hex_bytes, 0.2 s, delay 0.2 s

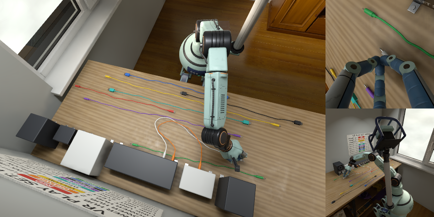R 310 826 120, 60 78 -19, -74 63 24, 0, tips 0 -6 148, 7 4 148, -7 4 148. Base. Camera 1649, -5 91 41, 100 6 0

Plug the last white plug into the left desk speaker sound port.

7FF7F47EF800811817FFF800800800800800800800800800800800800
